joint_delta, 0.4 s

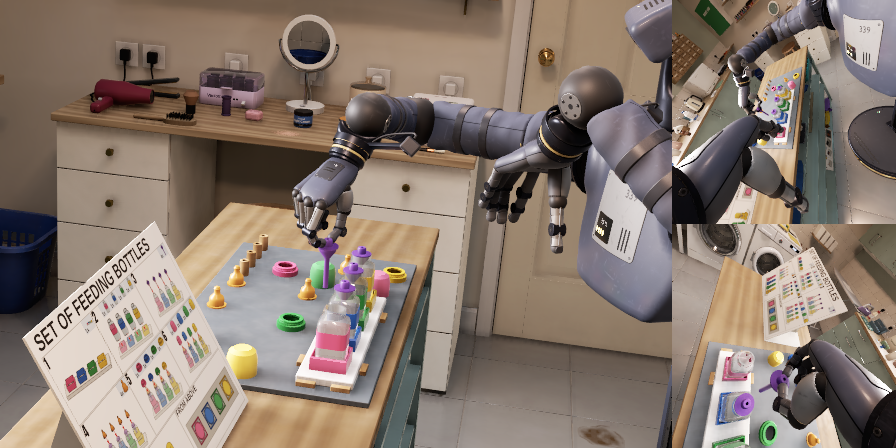R joints 84 52 -73 112 76 -70 26, 538 -157 194, 0 -1 -100, 83 56 0, 3, tips 18 33 106, 18 59 109, 6 44 67, -10 42 60, -22 40 54. L joints 95 64 -55 116 127 -89 -21, 371 200 343, 0 0 -100, -9 100 0, 96, tips 15 12 123, 21 -106 124, 4 -106 125, -13 -107 122, -28 -104 102. Torso joints 664. Camera 1022 1429 784, -29 -91 -32, -96 28 7

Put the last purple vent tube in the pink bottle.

R524397480486453474593497t500501499i500497498m500500500r500500500l501500500 L504497501498502497504500 T496
